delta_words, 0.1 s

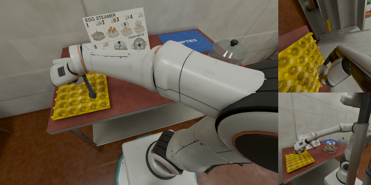R -319 445 407, -11 79 60, -98 2 -21, 23, tips 21 36 176, 22 96 178, 9 64 89, -14 60 80, -31 59 72. Base. Camera 565, 0 80 60, 100 0 0

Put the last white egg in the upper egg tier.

R right 34 up 25 away 20 tipnear 1 cw 4 close 15t501510498i501490498m500500500r499502499l501499500
